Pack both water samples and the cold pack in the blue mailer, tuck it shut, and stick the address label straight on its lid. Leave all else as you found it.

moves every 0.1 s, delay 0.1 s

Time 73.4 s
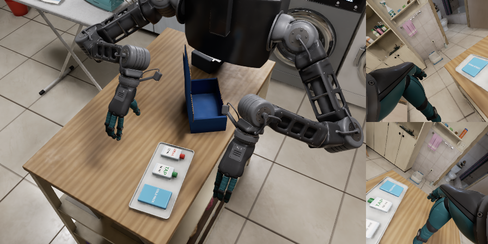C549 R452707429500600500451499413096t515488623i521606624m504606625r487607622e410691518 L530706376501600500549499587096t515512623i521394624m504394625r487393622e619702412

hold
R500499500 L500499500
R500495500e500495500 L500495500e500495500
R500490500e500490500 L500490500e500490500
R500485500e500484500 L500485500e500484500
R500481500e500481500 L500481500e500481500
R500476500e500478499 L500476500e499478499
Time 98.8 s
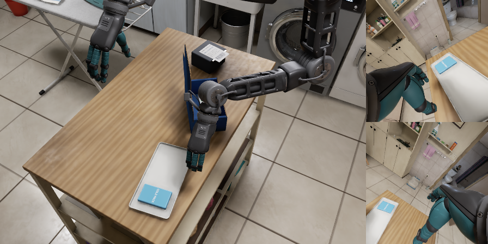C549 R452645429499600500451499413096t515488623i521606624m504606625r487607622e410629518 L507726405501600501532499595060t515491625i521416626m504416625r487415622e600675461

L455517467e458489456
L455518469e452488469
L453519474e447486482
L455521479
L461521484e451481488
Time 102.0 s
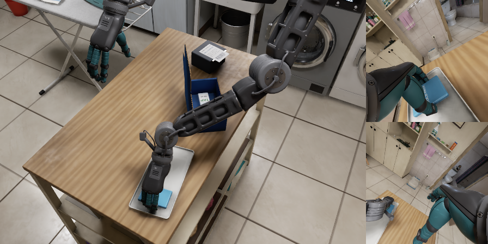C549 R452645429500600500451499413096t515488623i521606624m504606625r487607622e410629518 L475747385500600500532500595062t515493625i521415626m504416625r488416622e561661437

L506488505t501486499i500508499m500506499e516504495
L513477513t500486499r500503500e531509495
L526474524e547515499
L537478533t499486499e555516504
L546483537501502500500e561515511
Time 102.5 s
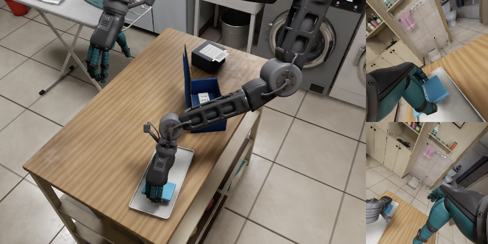C549 R452645429500600500451499413096t515488623i521606624m504606625r487607622e410629518 L481738391500600500532500595060t516492625i521416625m504417625r487417621e578667437

L549485535501506500500
L550487534501511500500
L550487533500516499500
L549486535500519499500
L547486538500520500500
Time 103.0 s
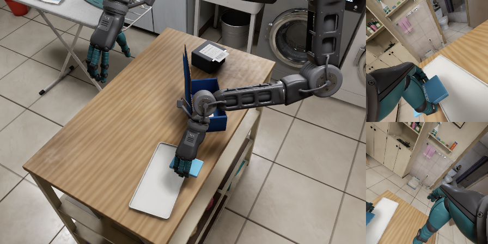C549 R452645429500600500451499413096t515488623i521606624m504606625r487607622e410629518 L503731407500600500545500589060t516492625i521416625m504417625r487417621e604668440

L543486541501520500500e556477496
L539487545501519500500e548475496
L532487549501519500500
L526489554500519500500
L517491557500520500500
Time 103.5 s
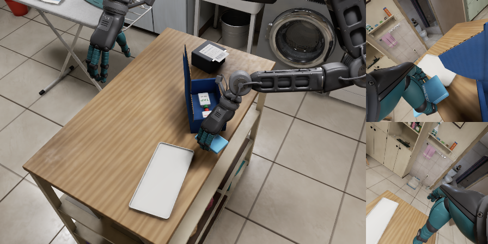C549 R452645429500600500451499413096t515488623i521606624m504606625r487607622e410629518 L523724429500600500572500569060t516492625i521416625m504417625r487417621e630657440

L511493559500520500500
L504495560501519500500e505500506
L500497560500519500500e498506507
L494500560500519500500e491511509
L492503560500519500500
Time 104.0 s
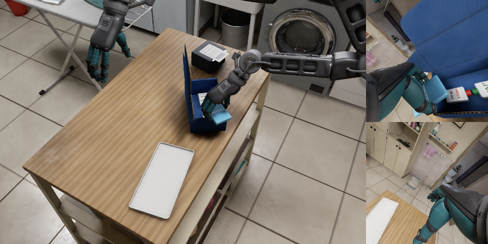C549 R452645429500600500451499413096t515488623i521606624m504606625r487607622e410629518 L528721458500600500591500541060t516492625i521416625m504417625r487417621e636655443

L488505555501519500500
L487507547500518500500
L490505529500512500500
Lt498486499r501503500
L500500500501501500500
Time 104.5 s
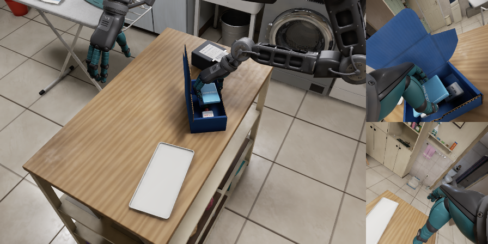C549 R452645429499600500451499413096t515488623i521606624m504606625r487607622e410629518 L522724483500600500599500513060t516492625i521416625m504417625r487417621e629662449

hold
L500500500
L499509499
L497524498
L496535497
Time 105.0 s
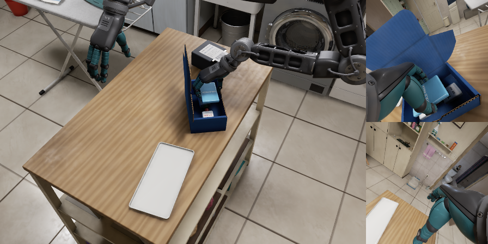C549 R452645429500600500451499413096t515488623i521606624m504606625r487607622e410629518 L522725483500600501599500512060t514492624i521417625m504417625r488417622e628662448

L496538498
L497532499
L498523499e493504501
L499512499t500485499m500505500
L500505499
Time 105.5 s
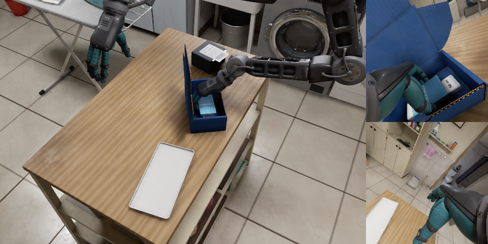C549 R452645429500600500451499413096t515488623i521606624m504606625r487607622e410629518 L521741482500600501599500512060t514492624i521417625m504417625r488417622e624665450

L500501501500501500500
hold
hold
Lt501489499i500505500m500504499r500502500
L500499500t500496500i500502500m500501500r500501500
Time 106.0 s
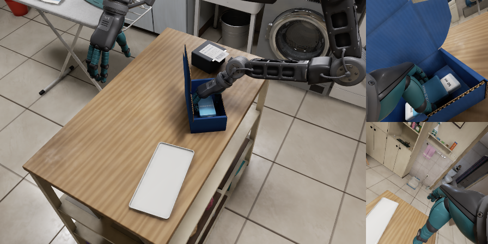C549 R452645429500600500451499413096t515488623i521606624m504606625r487607622e410629518 L521742482500600500599500511060t515492624i521417625m504417625r488417622e624665450

L500498500t500501500i500499500m500499500r500499500
L500495500t500503500i500497500m500497500r500496500
L501482500t500505500i500495500m500495500r500494500
L502467499t500506500i500493500m500493500r500493500
L503458499t500503500
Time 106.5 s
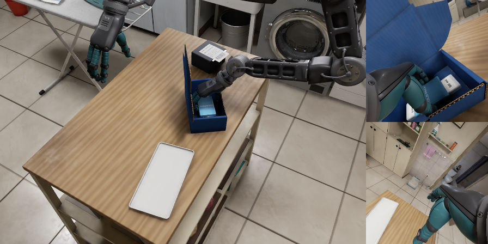C549 R452645429500600500451499413096t515488623i521606624m504606625r487607622e410629518 L521739482500600501599500511067t515495624i521413625m504414625r488413622e625665450

L502459500
L501473500t500499500
hold
hold
Li500501500
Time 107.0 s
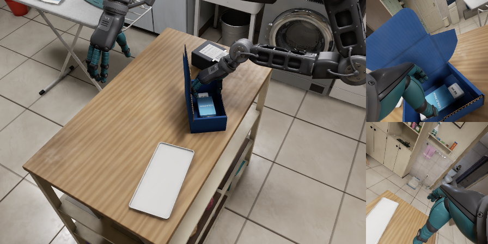C549 R452645429500600500451499413096t515488623i521606624m504606625r487607622e410629518 L521724482500600500599500511075t515498624i521408625m504408625r488409622e628662448

L500500501
L507500497t500488500i500513500m500512500r500512500
L520501492i500513500
L531502486t500489500i500513500m500512500r500512500e526479488
L533502486500499500500t500490500i500512500m500512500r500512500e527475487
L527505488t500490500i500512500m500512500r500512500
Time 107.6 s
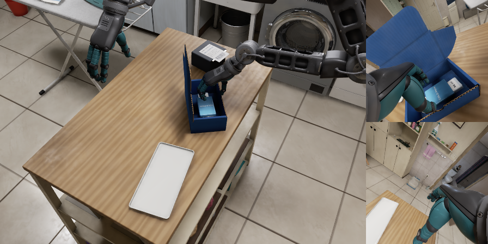C549 R452645429500600500451499413096t515488623i521606624m504606625r487607622e410629518 L528724479500600500599500511051t515487624i521422625m504420626r488420622e634658445

L518510492t500491500i500512500m500513500r500512500
L510515496t500490500i500505500m500506500r500505500
L503517498t500491500i500505500m500506500r500505500
L501519500t500497499m500502499
L499520500t500496500m500503500
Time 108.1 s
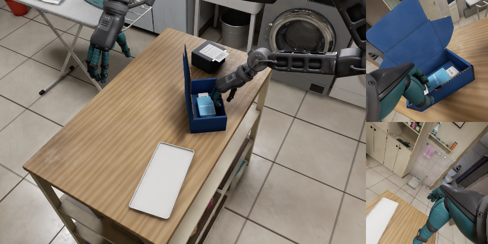C549 R452645429500600500451499413096t515488623i521606624m504606625r487607622e410629518 L537730476500600500599500512020t515471625i521436625m504436626r488435622e639653444

L500516500t500496499i499502499m500502499
Lt500498500i499500500m500501500
hold
L500500500
hold
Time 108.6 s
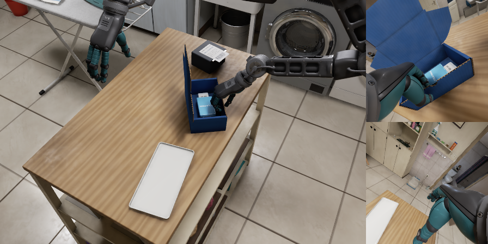C549 R452645429500600500451499413096t515488623i521606624m504606625r487607622e410629518 L537735476500600500599500512016t515469624i520438625m504438625r488437622e639654445

Lt500496500i501505500m500505500r500505500
hold
Lt500496500i500505500m500505500r500506500
Lt500496500i500505500m500505500r500506500
Li500505500m500505500r500506500
Lt500496500i500506500m500505500r500505500
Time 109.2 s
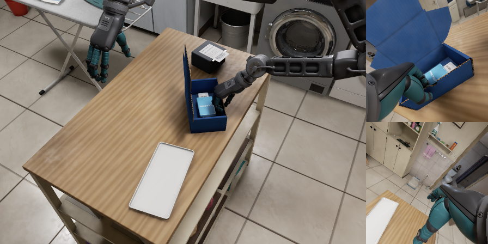C549 R452645429500600500451499413096t515488623i521606624m504606625r487607622e410629518 L537735476500600500599500512003t515463624i521445626m504445625r488445622e639654445

Lt500496500m500501500r500501499
Lt500496499i499504499m500502499r500502499
Lt502484493i499509495m500505497r500503498
Lt503474487i499515492m501508495r501504498
L501500501500499500500t504471485i499517491m501509495r501504498
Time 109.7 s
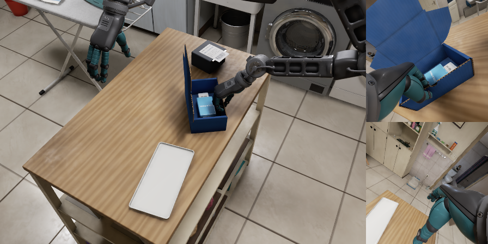C549 R452645429500600500451499413096t515488623i521606624m504606625r487607622e410629518 L536735476500600500599500512000t515461624i521448625m504447625r487447621e639654445

L501499504500493500500t503472486
L501499508500486500500i497516492
L501499511500481500500t504473487
L501499511500480500500i501517492
L500499511500480500500
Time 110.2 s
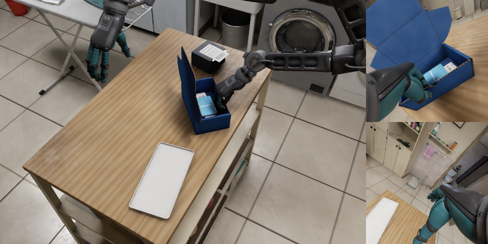C549 R452645429500600500451499413096t515488623i521606624m504606625r487607622e410629518 L537735479500600500595500530000t514460623i519448625m504448625r488447621e640656452

L499499511500481500500e498509528
L498499512500481500500i496515493e495509527
L497499511500481500500
L496500512500480500500
L496500511500482500500
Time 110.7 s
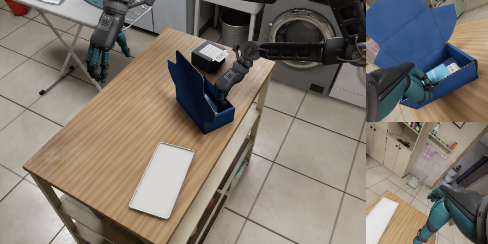C549 R452645429500600500451499413096t515488623i521606624m504606625r487607622e410629518 L537735485500600500580500560000t516462624i527451624m504448625r488447621e639660467

L498499507500488500500
hold
hold
L500500500
Lt503471486i492515493
Lt501484494i494509496m500504498r500502499
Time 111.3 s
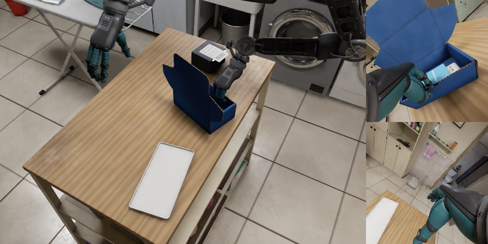C549 R452645429500600500451499413096t515488623i521606624m504606625r487607622e410629518 L536735487500600500571500570000t516461624i527451624m504448625r488447621e637662475

Lt501500500i501500500m500501500r500501500
L500498500t501502500i502498500m500498500r500498500
Lt501504500i503496500m500496500r500496500
L500492500t500509500i502487500m500493499r499486501
L501481500t499518499i500482500m500483500r500484500
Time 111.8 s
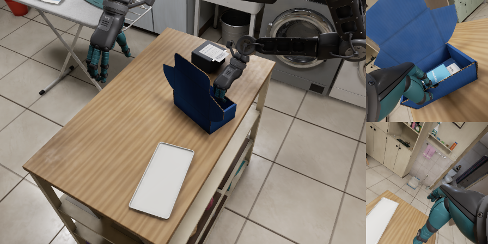C549 R452645429500600500451499413096t515488623i521606624m504606625r487607622e410629518 L536735487500600500571500570004t516465624i527447625m504445625r487443622e637662475

L501472501t499512500i498485500m500484500
L502469501i496490500m500489501r501493499
L501476501r500497500
L501488500i496498500
hold
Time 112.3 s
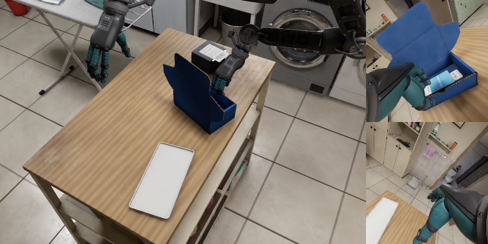C549 R452645429500600500451499413096t515488623i521606624m504606625r487607622e410629518 L536723488500600500571500570036t515479624i524428625m504428625r488428622e640660476

L500500500
Li499500500
hold
B495500500
B486500500
B475500501
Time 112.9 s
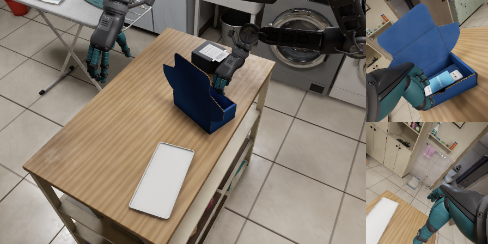C549 R452645429499600500451499413096t515488623i521606624m504606625r487607622e410629519 L536722488500600500571500570036t515479624i521428625m504428625r487427622e640660476

B465500501
B455500502
B447500502
B440501502
B434501502
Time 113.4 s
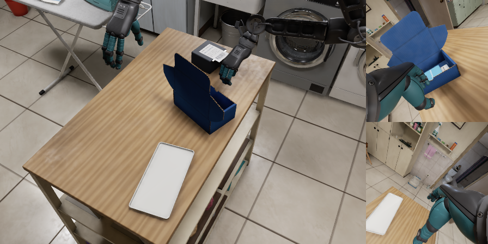C549 R463645448500600500452500413096t515488623i521606624m504606625r487607622e423629539 L547722506500600500571500571036t515479624i521428625m504428625r487427622e652660498

B429500502
B427500502
B426501502
B427501502
B428501502
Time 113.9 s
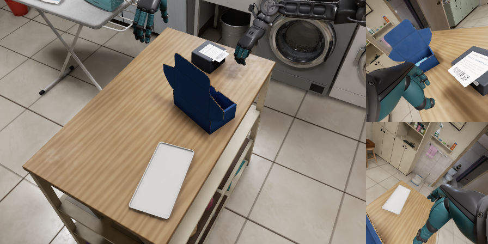C549 R479645475500600500452499412096t515488623i521606624m504606625r487607622e437629564 L563722534500600500570500571036t515479624i521428625m504428625r487427622e667660524

B432501502
B437501502
B444501502
B452501501
B461501501
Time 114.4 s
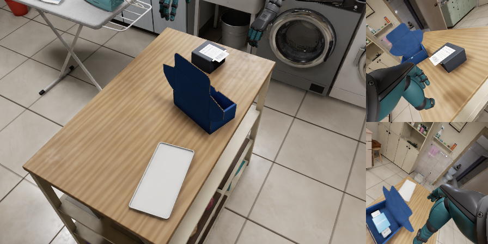C549 R498645506500600500453499412096t515488623i521606624m504606625r487607622e455629596 L581722566500600500570500572036t515479624i521428625m504428625r487427622e686660558

B470501501
B481501501
B491500501
B498500509
B500500522
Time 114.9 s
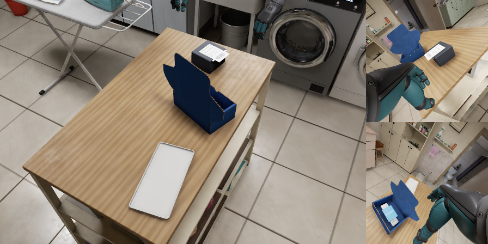C549 R504645515500600500453499412096t515488623i521606624m504606625r487607622e460629603 L587722575500600500570500572036t515479624i521428625m504428625r487427622e690660566

B500500531
B500500527
hold
hold
hold
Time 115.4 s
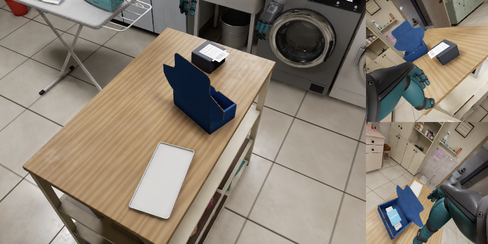C549 R510645508500600500460499408096t515488623i521606624m504606625r487607622e460629593 L589722575500600500564500577036t515479624i521428625m504428625r487427622e692660573

hold
hold
hold
R500501500
R500504500e500504500 L500499500e501503500
R500508500e500508500 Le501507500
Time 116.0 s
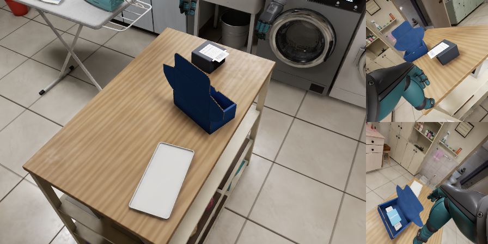C549 R510645509500600500459499409096t515488623i521606624m504606625r487607622e460629594 L588722575500600500564500577036t515479624i521428625m504428625r487427622e692660573

R500511500e500512499 Le502511501
R500513500e500514499 Le502513501
R500516500e500517500 Le502515502
R500519500e500519500 Le502517502
R500521500e500521500 Le502519502
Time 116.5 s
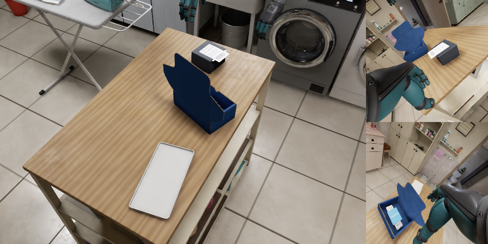C549 R510652509500600500459499409096t515488623i521606624m504606625r487607622e460635594 L588722575500600500564500577036t515479624i521428625m504428625r487427622e693665573

R500522500e500521500 L501499499e502520502
R500522500e500522500 Le502521503
R500522500e500523499 Le501522504
R500521500e500523499 L500500500e500522504
R500520500e500521499 L500500500e499521504
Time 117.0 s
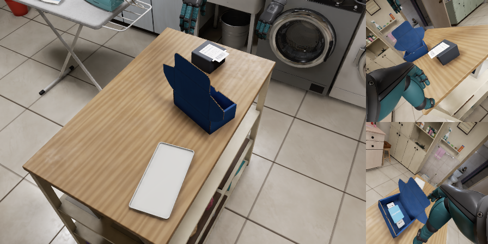C549 R510663509500600500459499409096t515488623i521606624m504606625r487607622e460646594 L588722575500600500564500576036t515479624i521428625m504428625r487427622e694675575

R500519500e500519500 Le499519504
R500517500e500517500 L500501500e499517504
R500514500e500514500 Le499515503
R500511500e500511500 L500501500e499512503
R500508500e500508500 Le499508502
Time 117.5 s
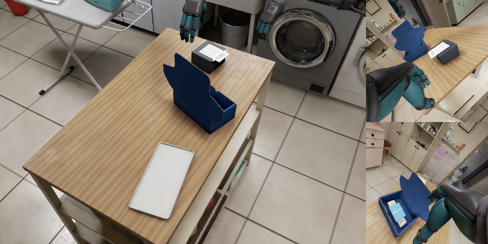C549 R510672509500600500459499409096t515488623i521606624m504606625r487607622e460656593 L588722575500600500565500576036t515479624i521428625m504428625r487427622e694685577

R500505500
hold
hold
hold
R494503501498502497500t500506501i500494501m500493500r500493500 L488504481
R488506502495504494500t500512501i500488501m500488500r500488500 L477506461
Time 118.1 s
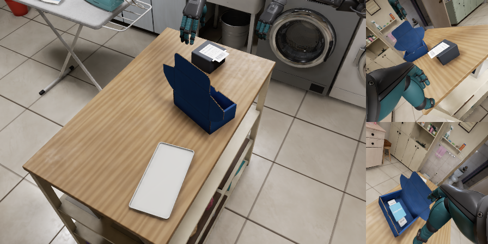C549 R510673509500600499459499409096t515488623i521605624m504606625r487606622e460657595 L588722575500600500565500576036t515479624i521428625m504428625r487427622e693687576

R483508502494505493500t500512501i500486501m500488500r500488500 L471504447502500503500e478519476
R484509502494504492500t500512500i500489500m500488500r500488500 L475499445505501505500e483514468
R485510501494504492500t500512500i500489500m500488500r500488500 L479495443506502506500e488508463
R484510501494505492500t500512500i500489500m500488500r500488500 L480491443507503507500e490504462
R484510500494505492500t500512500i500489500m500488500r500488500 L482490443508502507500e492501461
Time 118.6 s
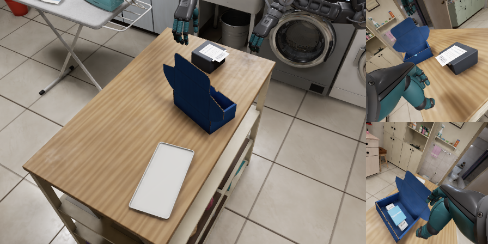C549 R502677509512599489452496412063t515508624i521585626m504586625r488586622e457657609 L576723548494600507566499575036t515479624i521428625m504428625r487427622e684693561

R485511500494505492500t500511500i500489500m500488500r500489500 L484488442508502508500e492499462
R484511500494505492500t500508500i500495500m500495500r500495500 L484486442507502508500e492497463
R484511500494504492500t500502500i500496500m500496500r500496500 L486486443507502508500
R484511499494504493500t500499500m500499500 L486485443507502507500
R484510499494505493500t500503499i500495499m500497499 L486485443508502507500
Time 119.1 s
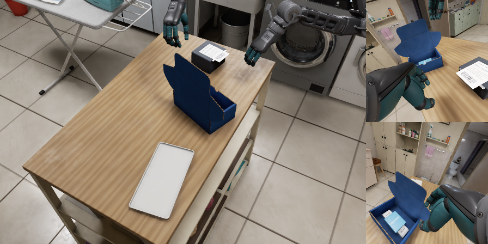C549 R495683509525594478445495417039t515519624i521573626m504574625r488574622e455654622 L567716519481596520569498573036t515479624i521428625m504428625r487427622e679692542

R485511499494505492500t500502500i500499500m500499500 L485485442508502507500
R485511499494505492500t500504500i500498500m500499500 L486484443508502508500
R484511499494505492500t500499500i500501500m500501500 L486484443507502508500
R485511499494505492500t500499500i500501500m500500501 L486485443507502508500
R484511499494504493500t500499500m500500501 L485486442507502507500
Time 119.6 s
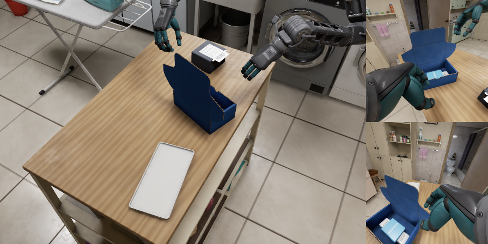C549 R489687507534588467438495422035t515522624i521571625m504572625r488573622e455652628 L561708494471590533571498570036t515479624i521428625m504428625r487427622e673690529

R485511500494504493500m500499500 L484486443508501507500
R485511500494505492500m500500499 L483486442507501507500
R487512500494505492500 L482487443507502507500
R487513500494505492500 L481489443507502507500
R488513500494504493500 L480491443507501507500
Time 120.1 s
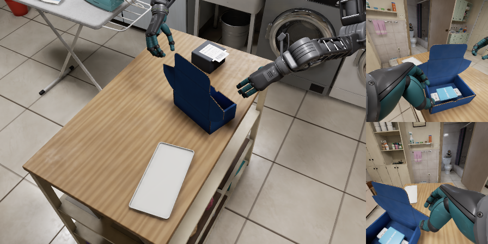C549 R482692507542579456431496427036t515521624i521572625m504572625r488573622e455649634 L553701465461580545574498567036t515479624i521428625m504428625r487427622e657685514

R490512501495504493500 L477496447507501507500
R493512500495504493500 L475499451506501506500
R495511500495505493500 L472508462506501506500
R496512499494505493500 L470516475506501506500
R497509500496504494500 L476519489504501504500
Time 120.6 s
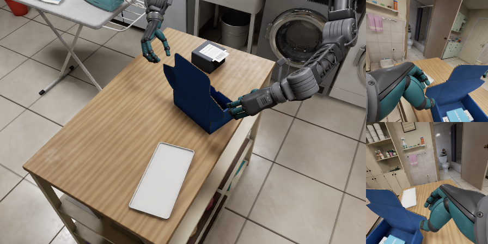C549 R477698506548569446426498433036t515521624i521572625m504573625r488573622e457652638 L541698440453569556576499565036t515479624i521428625m504428625r487427622e633672502

R498505500 L487511496
L498504498500499500500
hold
hold
hold
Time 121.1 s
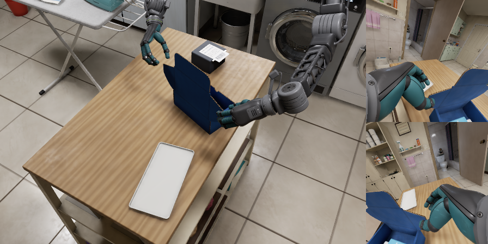C549 R476700506549564441424500435037t515521624i521572625m504573625r488573622e458654639 L534702438451564559577500564036t515479624i521428625m504428625r487427622e624666500

hold
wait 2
R504502495t500505500i500495500m500496500r500495500 L497501504500499500500t500495500i500503500m500505500r500505500
R508504490 L494501509
R510507487i500495500m500496500r500495500e504516488 L492505512i500504500m500505500r500505500
R509510488t500504500i500495500m500496500r500495500 L491508511t500496500i500503500m500505500r500505500
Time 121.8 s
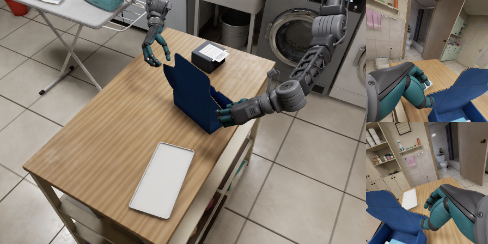C549 R478701503549564442424500435029t515525624i521568625m504569625r488569622e459657637 L533703440450564558576500565028t515475624i521431625m504432625r487432622e624668501

R509511489t500504500i500495500m500496500r500495500 L490511511i500503500m500505500r500505500
R509511491t500504500i500495500m500496500r500495500 L492510510t500497500i500503500m500505500r500505500
R505506494499499500500t500504500i500494500m500496500r500495500 L495507506t500496500i500503500m500505500r500505500
R501503498499498500500t500504500i500494500m500496500r500495500 L498503502500502501500i500503500m500505500r500505500
R500501500500497501500t500504500i500494500m500496500r500495500 L499500500500503501500t500496500i500503500m500505500r500506500
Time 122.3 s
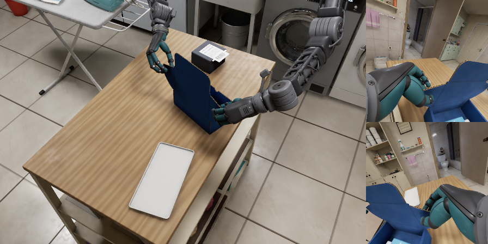C549 R482706499550564442425499434015t515531624i521559626m504563625r488560622e462664632 L529707444451564559576500564016t515469624i521436625m504441626r487440622e623671503

R501500501500497501500t500504500i500494500m500496500r500494500 L501500501499503501500t500496500i500503500m500505499r500506500
R503500503498497502500t500504500i500494500m500496500r500494500 L503501502498503502500t499496500i500504500m500505499r500506500
R505502505497497503500t499504500i500495499m500495500r500494500 L506502504497503503500t499496500i500498500m500505500r500505500
R509503507496496506500t499504500i500498499m500495500 L509502507496504505500t500496500m500504500
R511503509495496508500t500505500m500495500 L512503509494504507500t500496500
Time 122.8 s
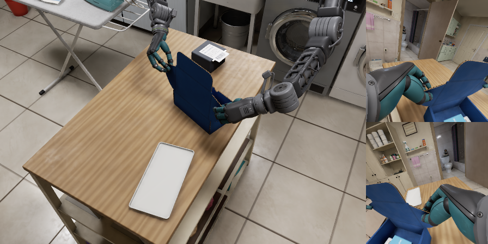C549 R484706500550565442429493430003t515536625i521553626m504556625r488552622e462664634 L531708445451564559580506560007t515464624i521437625m504448625r487448622e624673504

R513504512494495509500t500499500m500495500 L512504511493505508500t500499500i500499500m500501500r500499500
R513505512494495509500t500505498i499494498m500499499r500497499 L513505511492505508500t501489496i499506499m500503498
R512506511494495509500t501517493i499487495m500497497 L512506510492505507500t502479491i499513496m500507496
R512508511494495509500t503528487i498482492m500495496 L512507510492505507500t503472486i499516494m501510494
R512510511494495510500t503529486i498480491m500494497r500499500 L512509510492505507500t502477489i500511496m501512494
